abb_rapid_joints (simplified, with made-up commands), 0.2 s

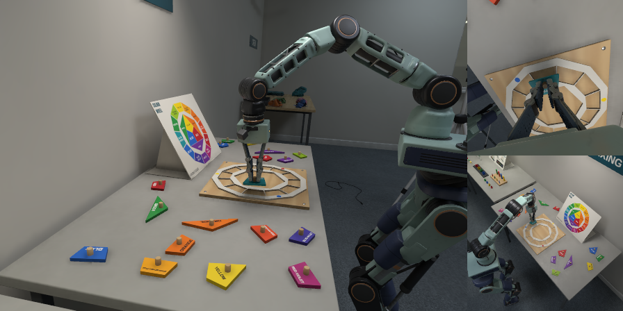R joints -17 59 32 75 -36 63 -48, 512 319 81, -3 -13 -99, 96 26 -7, 11. Torso joints 375. Base. Camera 158 1180 427, 43 -85 -29, -89 -46 4
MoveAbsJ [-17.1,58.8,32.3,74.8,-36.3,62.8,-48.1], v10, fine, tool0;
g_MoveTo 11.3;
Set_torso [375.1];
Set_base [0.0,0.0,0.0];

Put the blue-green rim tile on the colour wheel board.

MoveAbsJ [-17.5,59.2,32.4,74.4,-36.4,62.4,-48.3], v30, fine, tool0;
g_MoveTo 0.0;
